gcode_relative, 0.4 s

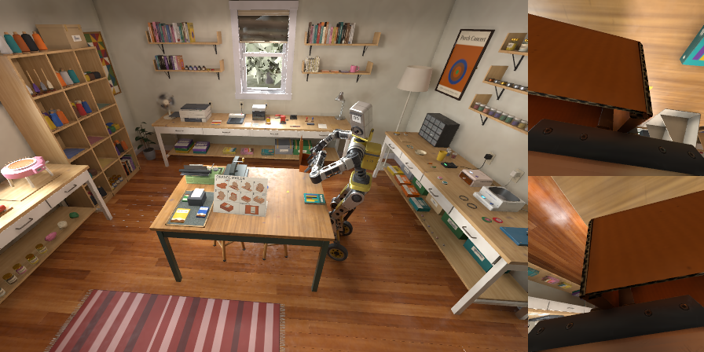R 462 -115 159, 56 11 -82, -21 98 -2, 9. L 416 106 159, 55 12 -83, -20 98 1, 9. Base. Camera 43 1769 1234, 35 -75 -56, -90 -43 0

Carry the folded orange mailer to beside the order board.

T1 G91 G1 X0.6 Y1.2 Z0.0 A0.0 B0.0 C0.0 S0.3
T2 G91 G1 X0.0 Y0.0 Z0.0 A0.0 B0.0 C0.0 S4.1
M100 (base) -9.0 -0.1 4.8
